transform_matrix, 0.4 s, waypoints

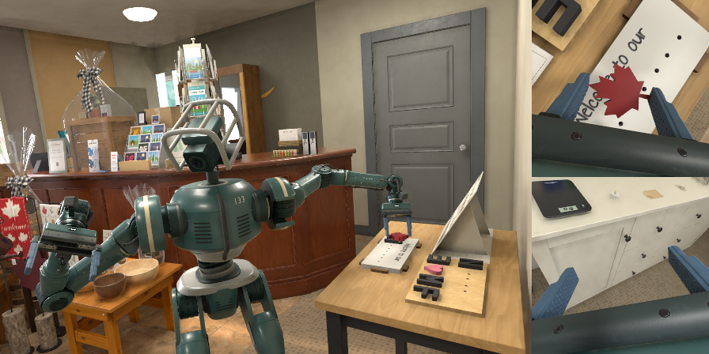R 366 -392 295, 90 -2 -44, 17 -90 40, 110. L 61 700 86, 41 -25 -88, -49 -87 2, 72. Base. Camera 1184 -185 570, -94 30 -16, 32 94 -9
right matrix: 0.401 0.172 0.900 0.366 0.438 -0.899 -0.024 -0.392 0.804 0.404 -0.436 0.295; gripper: 0.110
left matrix: 0.771 -0.486 0.412 0.061 -0.419 -0.874 -0.248 0.700 0.480 0.018 -0.877 0.086; gripper: 0.072
base: 0.000 0.000 0.000

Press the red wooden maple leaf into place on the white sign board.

left matrix: 0.546 -0.779 0.308 0.017 -0.673 -0.627 -0.392 0.695 0.498 0.007 -0.867 0.068; gripper: 0.058
